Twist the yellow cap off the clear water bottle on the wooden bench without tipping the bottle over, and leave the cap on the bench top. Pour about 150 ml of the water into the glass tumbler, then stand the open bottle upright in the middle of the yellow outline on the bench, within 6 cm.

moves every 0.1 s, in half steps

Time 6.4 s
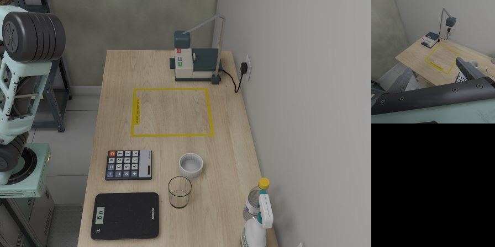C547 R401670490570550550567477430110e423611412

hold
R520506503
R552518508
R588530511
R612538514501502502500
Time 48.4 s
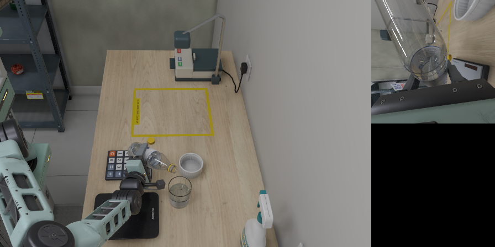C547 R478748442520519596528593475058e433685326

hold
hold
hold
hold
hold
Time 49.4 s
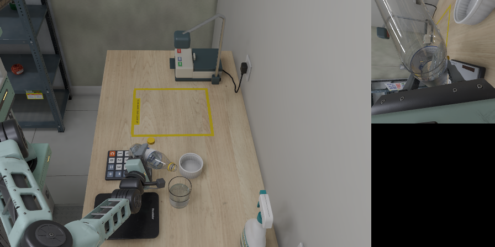C547 R478748442521521595530591473058e432685326

hold
hold
hold
hold
hold
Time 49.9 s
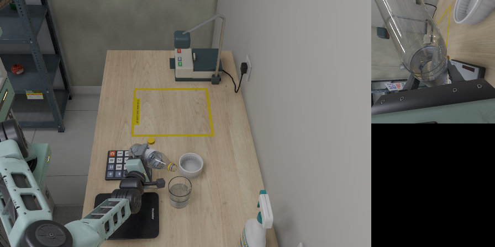C547 R478748442521521595530591473058e432685326

hold
hold
hold
hold
hold
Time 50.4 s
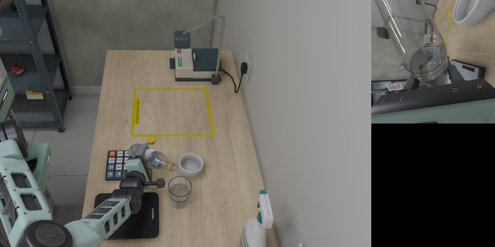C547 R478748442521521595530591473058e432685326

hold
hold
hold
hold
hold
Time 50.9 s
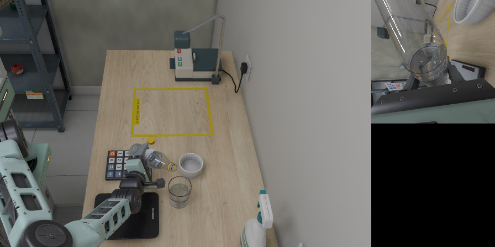C547 R478748442521521595530591473058e432685326

R502488521494500492500
R507480541489500487500
R510478555483498479500
R513484551478498475500
R512486555475496470500
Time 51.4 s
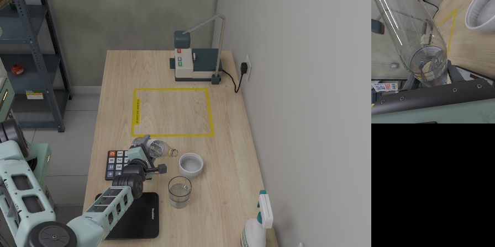C547 R480745451523529593542583464058e435689327

R511490557475496470500
R512492563475494468500
R514494564475492470500
R515496568475492468500
R515500568477492469500
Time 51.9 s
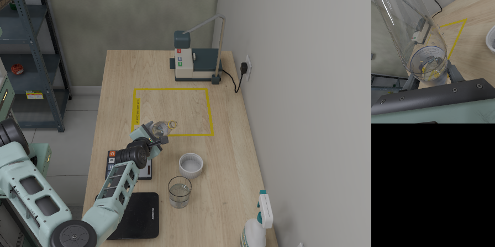C547 R484744466528542586564559451058e445700335

R514502570479492470500e561512566
R516502571477490469500e563494573
R516504571477490469500e560496578
R516506571478490467500e555496579
R516508573480492468500e552496583
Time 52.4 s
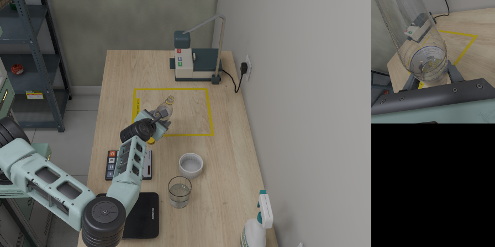C547 R488745483533550580580530448058e460702353

R516508573480492468500
R516510577482490468500
R517512583483488471500
R519518592489486480500
R518520594494486490500
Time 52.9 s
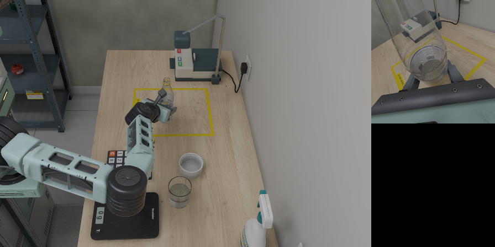C547 R493749504539552576589501454058e471699376

R516524587499486498500
R510524577500488500500
R509526565500492500500
R507528552
R505528536500498500500
